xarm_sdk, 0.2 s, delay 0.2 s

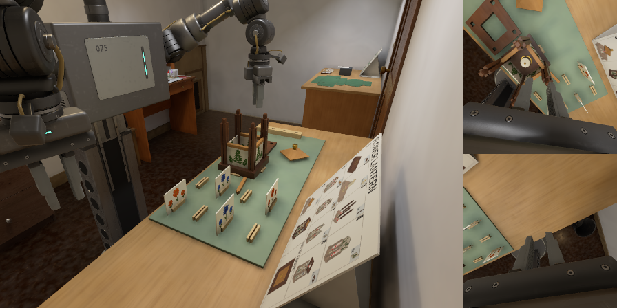R 490 -390 1086, 0 0 -100, -18 -98 0, 22. L 489 222 1077, 0 0 -100, 73 -69 0, 26. Base. Camera 866 -509 1312, -49 74 -46, 84 55 -1
right.set_servo_cartesian([490.1, -390.3, 1085.7, -179.9, -0.1, -10.3])
right.set_gripper_position(171)
left.set_servo_cartesian([488.7, 222.5, 1076.9, 180.0, 0.1, 46.5])
left.set_gripper_position(200)
base.move(0.0, 0.0, 0.0)

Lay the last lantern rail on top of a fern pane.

right.set_servo_cartesian([490.1, -390.1, 1085.8, -179.9, -0.1, -10.3])
left.set_servo_cartesian([490.1, 200.6, 1091.5, 180.1, 0.1, 27.7])
